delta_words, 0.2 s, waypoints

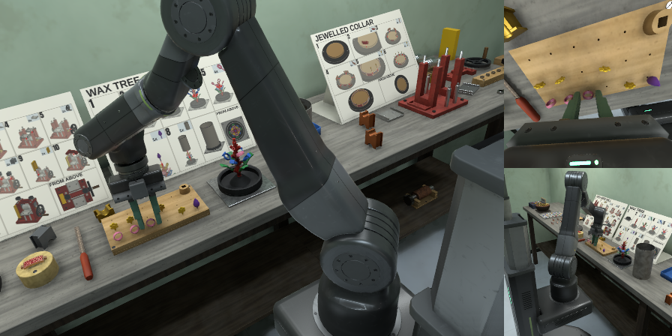R -291 544 656, 6 98 -17, 94 0 34, 28. Base. Camera 584, -6 54 84, 99 10 0

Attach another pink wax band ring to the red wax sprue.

R right 0 tipaway 0 close 28 B500500500
